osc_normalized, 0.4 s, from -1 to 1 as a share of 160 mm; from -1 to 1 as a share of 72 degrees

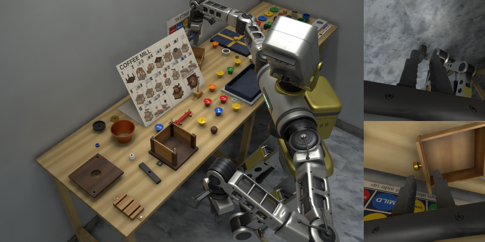R 259 -736 114, 0 0 -100, 30 95 0, 26. L 341 344 182, 0 0 -100, 25 -97 0, 18. Base. Camera 501 907 1140, -7 -71 -70, -99 10 0

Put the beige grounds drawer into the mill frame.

[0.017, -0.007, -0.204, 0.000, 0.000, 0.000, 0.52, 0.000, 0.000, 0.000, 0.000, 0.000, 0.000, 0.68, 0.000, 0.000, 0.000]
